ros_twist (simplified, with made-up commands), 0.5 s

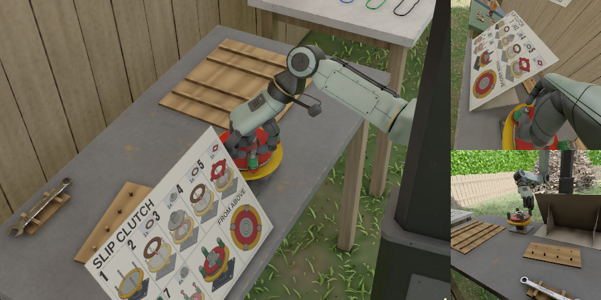R 96 467 140, -4 5 -100, -59 80 7, 13, tips 22 33 128, 23 79 130, 8 52 89, -13 49 80. Base. Camera -866 82 1149, 66 31 -69, 37 -93 -6

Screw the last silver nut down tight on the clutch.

twist: {linear: {x: -0.005, y: 0.000, z: 0.001}, angular: {x: 0.00, y: 0.00, z: 1.33}}
gripper: {position: 0.008}
thumb: {thumb_x: 0.000, thumb_y: 0.010, thumb_z: 0.000}
index: {index_x: 0.002, index_y: -0.010, index_z: 0.000}
middle: {middle_x: 0.000, middle_y: 0.000, middle_z: 0.000}
ring: {ring_x: 0.000, ring_y: 0.000, ring_z: 0.000}
cmd_vel: {linear: {x: 0.000, y: 0.000}, angular: {z: 0.000}}
